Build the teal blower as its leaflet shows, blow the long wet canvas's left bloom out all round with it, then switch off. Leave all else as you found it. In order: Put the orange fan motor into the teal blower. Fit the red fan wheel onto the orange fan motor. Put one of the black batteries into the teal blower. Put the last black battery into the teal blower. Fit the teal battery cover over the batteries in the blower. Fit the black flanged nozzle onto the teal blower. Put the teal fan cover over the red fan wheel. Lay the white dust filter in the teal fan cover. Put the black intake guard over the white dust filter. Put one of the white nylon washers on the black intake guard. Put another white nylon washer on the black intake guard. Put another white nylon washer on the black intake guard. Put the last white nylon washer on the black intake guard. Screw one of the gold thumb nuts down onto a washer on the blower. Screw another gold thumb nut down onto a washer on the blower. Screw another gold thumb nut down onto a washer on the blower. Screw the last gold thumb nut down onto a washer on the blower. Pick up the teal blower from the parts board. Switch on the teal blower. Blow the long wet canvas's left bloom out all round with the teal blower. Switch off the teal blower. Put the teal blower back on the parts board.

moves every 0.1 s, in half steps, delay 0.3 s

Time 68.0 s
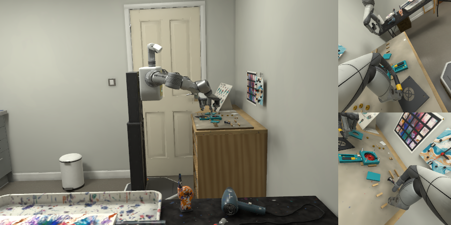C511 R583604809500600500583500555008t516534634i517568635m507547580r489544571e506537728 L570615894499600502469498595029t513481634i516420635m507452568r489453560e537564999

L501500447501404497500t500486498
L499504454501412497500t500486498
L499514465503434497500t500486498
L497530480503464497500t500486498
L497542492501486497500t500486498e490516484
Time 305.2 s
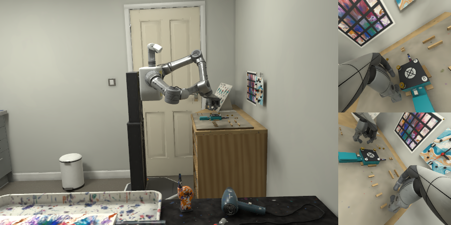C511 R584604809500600500583500556006t517535622i518567624m507547580r490544571e502561730 L589615881500600499404500473013t516470623i518429624m507453580r489457571e564498932

L498500501500396500500
L499500503501396502500
L499500503501398502500
L498500501500398500500
L498500501498398501500e509550508
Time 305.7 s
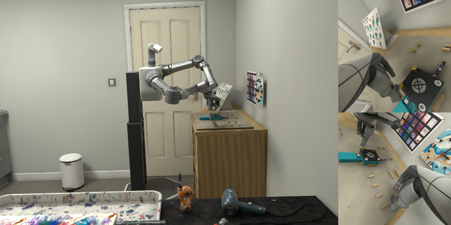C511 R584604809500600500583500556006t517535622i518567624m507547580r490544571e503561730 L588615881501600500470500405013t516470623i518429624m507453580r489457571e567509921

L497500503498398501500
L498500505500398500500
L499500504498398501500
L499500504497398499500
L498500505497398499500
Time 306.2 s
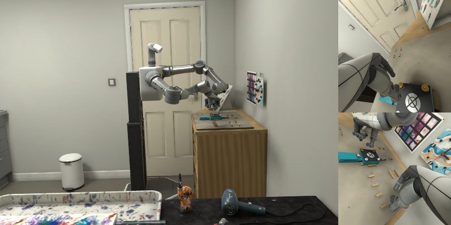C511 R584604809500600500583500556006t517535622i518567624m507547580r490544571e503561730 L588615880500600500563500422013t516470623i518429624m507453580r489457571e569522923

L498500505498396501500
L499500503498396501500e494510582
L499500503497398499500
L497498503497398499500
L497498503497396499500
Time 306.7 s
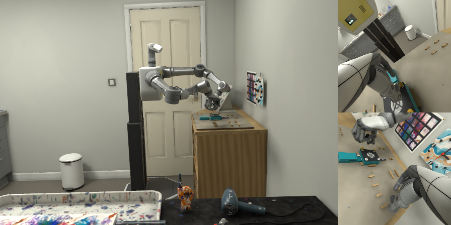C511 R584604809500600500583500556006t517535622i518567624m507547580r490544571e502561730 L588615881500600501600500508013t516470623i518429624m507453580r489457571e570531940

L497498503497396499500
L497498503497396499500
L497498503497396497500
L497498503497398497500
L496498499497398497500
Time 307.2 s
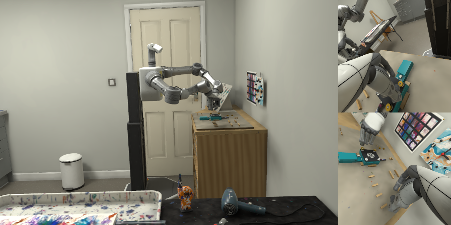C511 R584604809500600500583500556006t517535622i518567624m507547580r490544571e502561730 L588615881499600501549499587013t516470623i518429624m507453580r489457571e566528964

L494498496499398498500
L497494499499398498500e502374383
L513492508499404496500e499408391
L532496525502410495500e499454429
L561500543503428497500e502496482
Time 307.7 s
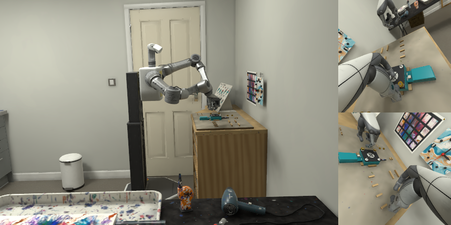C511 R584604809500600500583500556006t517535622i518567624m507547580r490544571e502561730 L588615880498600499455500589013t516470623i518429624m507453580r489457571e562507965

L585500558503444497500e504522524
L601500561503452497500e505534534
L605498561503456497500e507540532
L602496556501458497500e508542525
L594500553501460497500e510546518
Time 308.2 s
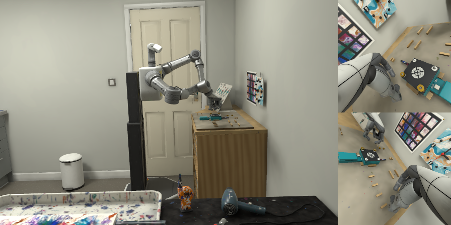C511 R584604809500600500583500556006t517535622i518567624m507547580r490544571e503561730 L608615891499600499406499534013t516470623i518429624m507453580r489457571e562499955

L569514540503470497500e513556513
L540528524503482497500e513562513
L517538513e511562513
L502540506501498497500e509564514
L496526501
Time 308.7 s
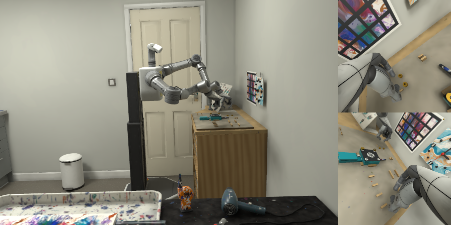C511 R584604809500600500583500556006t517535622i518567624m507547580r490544571e502561730 L629619902499600499400499503013t516470623i518429624m507453580r489457571e564511960

hold
hold
hold
L497512497499500498500
L497526492
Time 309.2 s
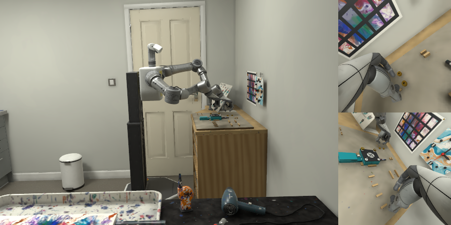C511 R584604809500600500583500556006t517535622i518567624m507547580r490544571e502561730 L630624902499600500400499502013t516470623i518429624m507453580r489457571e565519963

L497530492
L497526492
L497522497
L496518499
L498514501
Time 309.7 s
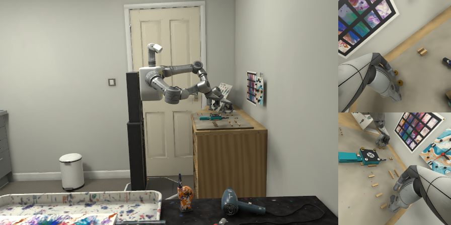C511 R584604809500600500583500556006t517535622i518567624m507547580r490544571e502561730 L630630901500600500400500502013t516470623i518429624m507453580r489457571e566524962

L499512503
L499508503
Li500499500
hold
Li500497500
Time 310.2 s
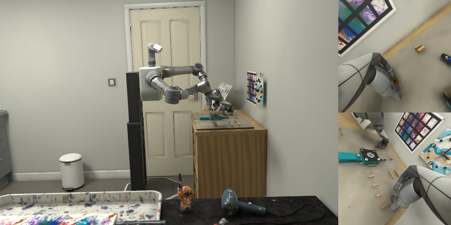C511 R584604809500600500583500556006t517535622i518567624m507547580r490544571e502561730 L630634900500600500400500502012t516470623i518430624m507453580r489457571e567529961

hold
Lt501496500i500502501
Lt501494500i500503501
Li500503501
Lt501494500i500504501
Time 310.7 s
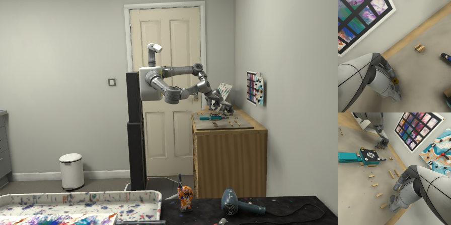C511 R584604809500600500583500556006t517535622i518567624m507547580r490544571e502561730 L630634900501600500400501502012t516470623i518430623m507453580r489457571e567529961

Lt500498499i500501500
Lt500496498i500504498m500500499r500500499
Lt500493497i501506496m500500496r500500497
Lt500492497i501507496
Lt500492498i501507497m500500497r500500497
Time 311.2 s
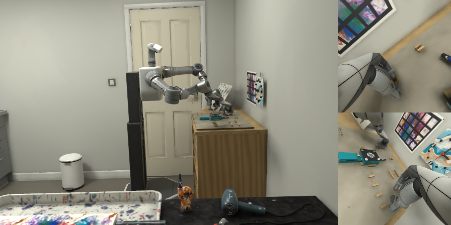C511 R584604809500600500583500556006t517535622i518567624m507547580r490544571e502561730 L630634900501600500400501502005t517464623i518433624m507453580r489457571e567529961

Lt500492498m500500497r500500497
Lt500493498i501506498m500500497r500500497
Lt500493498m500500497r500500497
Lt500493498m500500497r500499497
hold
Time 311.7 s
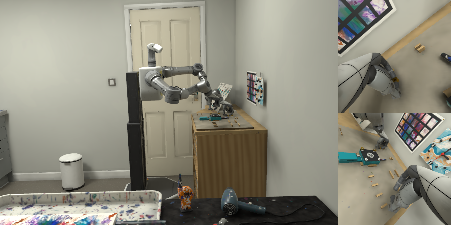C511 R584604809500600500583500556006t517535622i518567624m507547580r490544571e502561730 L630635900500600500400500502003t517463622i519435623m507453574r489457566e567529961

Lt500493498m500500497r500499497
hold
L499490503e501490496
L499470503t500493498m500499498r500499498e500472494
L496448501
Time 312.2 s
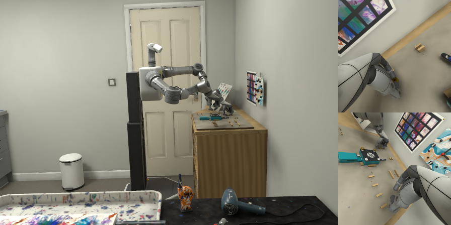C511 R584604809500600500583500556006t517535622i518567624m507547580r490544571e502561730 L630635900500600500400500502004t517463622i519435623m507453570r489455563e567529961

L493434498
L488436489t500493498r500499500
L480448473500496500500t500493498r500499500e499460479
L467464452500492500500t500493498e505470460
L451482426500490500500t500493498e512488443
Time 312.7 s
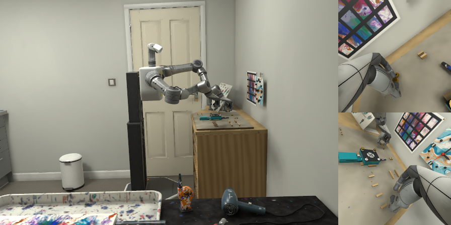C511 R584604809500600500583500556006t517535622i518567624m507547580r490544571e502561730 L629623899501600500400501502004t517463622i519435623m507452568r489454560e566521962

L439494407500488500500t500493498e517500425
L432500401502488499500t500493498e516502410
L434500404502488499500t500493498
L441498412500488500500t500493498
L452504434501490502500t500493498
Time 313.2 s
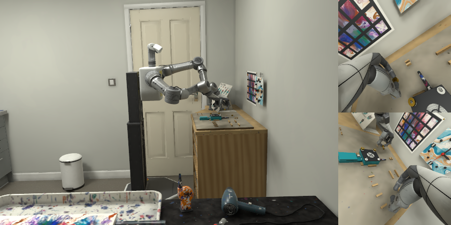C511 R584604809500600500583500556006t517535622i518567624m507547580r490544571e502561730 L616617878501600500400501492004t517463622i519435623m507452568r489453560e568514946

L470514462t500493498e503516453
L486518484498498501500t500493498e502516476
L495510498t500493498
Lt500493498
Lt500493498
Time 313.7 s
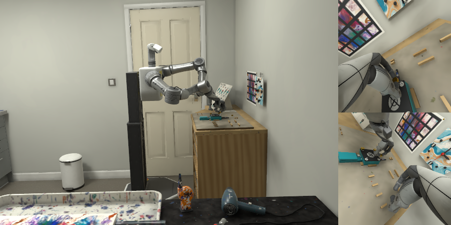C511 R584604809500600500583500556006t517535622i518567624m507547580r490544571e503561730 L606619862501600500401501485004t517463622i519435623m507452568r489453560e569516932

Lt500493498
L498500501t500493498
L498504501t500493497
L496506501t500493497
L497506503t500493498
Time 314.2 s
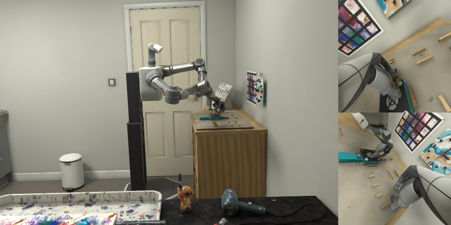C511 R584604809500600500583500556006t517535622i518567624m507547580r490544571e503561730 L605620862500600500401500485004t517463622i519435623m507452568r489453560e569517931

L499504503t500493498
L499502503t499493498
Lt500493498
Lt499493498
Lt499493498
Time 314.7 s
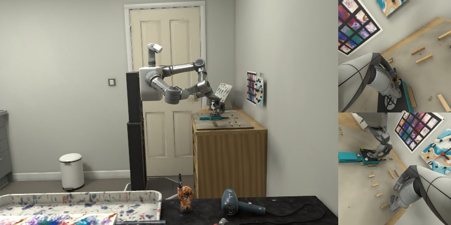C511 R584604809500600500583500556006t517535622i518567624m507547580r490544571e503561730 L605622862500600500401500485004t517463622i519434623m507452568r489453560e570519931

L498500501t499493498
L498504501502500499500t499493498
L497506503t499493498
L497506503t499493497
L499504503t499493497
